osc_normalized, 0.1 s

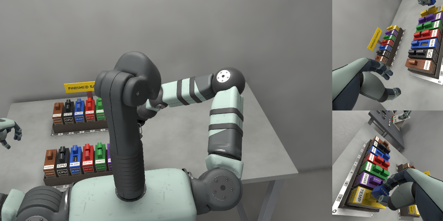R 462 16 1002, 0 0 -100, 46 89 0, 12, tips 13 26 104, 20 50 105, 6 50 105, -9 36 47. L 453 382 1073, 0 0 -100, -86 50 0, 30, tips 13 -18 105, 20 -60 105, 6 -60 105, -9 -34 56. Base. Camera -411 -7 1873, 76 -12 -64, -16 -99 0

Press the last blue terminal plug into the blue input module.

[0.005, 0.162, 0.023, 0.005, 0.001, 0.106, 1.00, 0.000, 0.000, 0.000, 0.000, 0.000, 0.000, 0.000, 0.000, 0.000, 0.000, 0.000, 0.000, 0.000, 0.000, 0.000, 0.000, 0.000, 0.000, 0.27, 0.000, 0.000, 0.000, 0.000, 0.000, 0.000, 0.000, 0.000, 0.000, 0.000, 0.000, 0.000, 0.000, 0.000, 0.000]
